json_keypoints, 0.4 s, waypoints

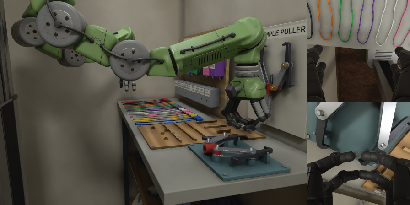R 593 -302 64, 7 4 -100, -42 91 0, 9, tips 18 -13 131, 18 12 131, -18 6 129, -18 -6 129. L 393 355 119, 0 0 -100, 0 -100 0, 126, tips 18 74 147, 18 -74 147, -18 -74 147, -18 74 147. Base. Camera 153 -828 259, 30 94 -18, 95 -31 -1
{"right": {"points": [584.5, -306.6, 183.2, 599.4, -315.1, 63.6, 587.4, -288.9, 63.7], "thumb": [18.5, -12.8, 131.0], "index": [18.4, 12.0, 131.0], "middle": [-18.4, 6.1, 129.3], "ring": [-18.4, -6.0, 129.3]}, "left": {"points": [393.4, 355.0, 238.9, 393.1, 281.9, 118.9, 393.1, 428.0, 118.9], "thumb": [18.4, 74.0, 146.6], "index": [18.4, -74.1, 146.5], "middle": [-18.4, -74.1, 146.5], "ring": [-18.4, 74.1, 146.5]}, "base": [0.0, 0.0, 0.000]}

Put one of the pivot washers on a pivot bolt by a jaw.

{"right": {"points": [550.4, -388.2, 172.9, 561.9, -399.2, 53.5, 563.2, -379.2, 53.5], "thumb": [18.5, -8.2, 127.7], "index": [18.4, 4.4, 127.4], "middle": [-18.4, 2.0, 126.9], "ring": [-18.4, -1.8, 126.9]}, "left": {"points": [393.5, 355.3, 238.6, 393.4, 282.4, 118.6, 393.4, 428.5, 118.7]}, "base": [0.0, 0.1, 0.000]}
